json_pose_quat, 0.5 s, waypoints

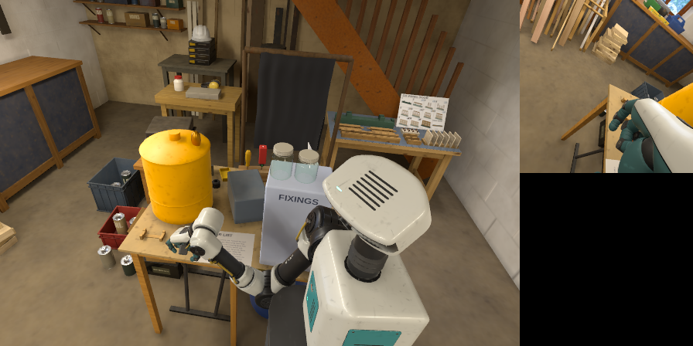R 441 -279 234, 0 0 -100, 91 -42 0, 37, tips 15 11 112, 16 83 114, 6 44 74, -10 40 66, -21 39 59. Base. Camera 214 353 1038, -2 -82 -57, -100 -2 5
{"arm": {"position": [0.441, -0.279, 0.234], "rotation": [0.001, -0.842, -0.540, -0.002], "gripper": 0.037, "thumb": [0.015, 0.011, 0.112], "index": [0.016, 0.083, 0.114], "middle": [0.006, 0.044, 0.074], "ring": [-0.010, 0.040, 0.066], "little": [-0.021, 0.039, 0.059]}, "base": [0.000, 0.000, 0.000]}

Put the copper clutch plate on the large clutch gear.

{"arm": {"position": [0.448, -0.308, 0.213], "rotation": [0.000, -0.876, -0.482, -0.034], "gripper": 0.032, "thumb": [0.016, 0.014, 0.109], "index": [0.016, 0.079, 0.109], "little": [-0.022, 0.039, 0.059]}}
